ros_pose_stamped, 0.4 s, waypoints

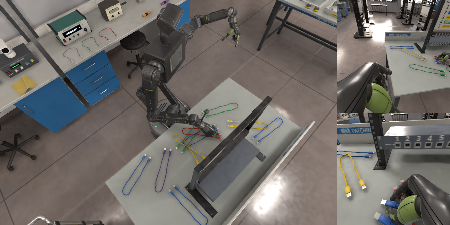R 530 -174 14, 28 56 -78, 89 -45 0, 4, tips 16 33 124, 16 60 125, 7 44 71, -10 41 63, -21 40 57. L 332 422 287, -11 -63 -77, -99 17 1, 72, tips 15 12 123, 16 -105 124, 6 -44 75, -10 -40 67, -21 -39 60. Base. Camera 604 -819 1322, -30 40 -87, 85 52 -6
right_pose: {position: {x: 0.5301, y: -0.1738, z: 0.0136}, orientation: {x: -0.803, y: -0.494, z: -0.284, w: 0.177}}
right_gripper: {position: 0.0043}
right_thumb: {thumb_x: 0.0161, thumb_y: 0.0328, thumb_z: 0.1241}
right_index: {index_x: 0.0160, index_y: 0.0604, index_z: 0.1255}
right_middle: {middle_x: 0.0066, middle_y: 0.0437, middle_z: 0.0711}
right_ring: {ring_x: -0.0095, ring_y: 0.0406, ring_z: 0.0632}
right_little: {little_x: -0.0213, little_y: 0.0396, little_z: 0.0569}
left_pose: {position: {x: 0.3319, y: 0.4221, z: 0.2873}, orientation: {x: 0.607, y: -0.718, z: 0.217, w: 0.263}}
left_gripper: {position: 0.0718}
left_thumb: {thumb_x: 0.0151, thumb_y: 0.0123, thumb_z: 0.1230}
left_index: {index_x: 0.0156, index_y: -0.1055, index_z: 0.1238}
left_middle: {middle_x: 0.0060, middle_y: -0.0436, middle_z: 0.0746}
left_ring: {ring_x: -0.0102, ring_y: -0.0396, ring_z: 0.0667}
left_little: {little_x: -0.0214, little_y: -0.0388, little_z: 0.0599}
base: {forward: 0.0000, left: 0.0000, turn_left: 0.000}

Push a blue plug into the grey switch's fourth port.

right_pose: {position: {x: 0.5290, y: -0.1759, z: 0.0120}, orientation: {x: -0.803, y: -0.495, z: -0.283, w: 0.177}}
right_gripper: {position: 0.0000}
right_thumb: {thumb_x: 0.0153, thumb_y: 0.0373, thumb_z: 0.1234}
right_index: {index_x: 0.0160, index_y: 0.0554, index_z: 0.1235}
right_middle: {middle_x: 0.0066, middle_y: 0.0437, middle_z: 0.0685}
right_ring: {ring_x: -0.0095, ring_y: 0.0406, ring_z: 0.0606}
right_little: {little_x: -0.0214, little_y: 0.0396, little_z: 0.0552}
left_pose: {position: {x: 0.3316, y: 0.4213, z: 0.2877}, orientation: {x: 0.606, y: -0.720, z: 0.215, w: 0.261}}
left_gripper: {position: 0.0720}
left_thumb: {thumb_x: 0.0150, thumb_y: 0.0120, thumb_z: 0.1231}
left_index: {index_x: 0.0155, index_y: -0.1056, index_z: 0.1240}
left_middle: {middle_x: 0.0059, middle_y: -0.0437, middle_z: 0.0749}
left_ring: {ring_x: -0.0103, ring_y: -0.0397, ring_z: 0.0679}
left_little: {little_x: -0.0207, little_y: -0.0382, little_z: 0.0606}
base: {forward: 0.0001, left: 0.0007, turn_left: 0.001}
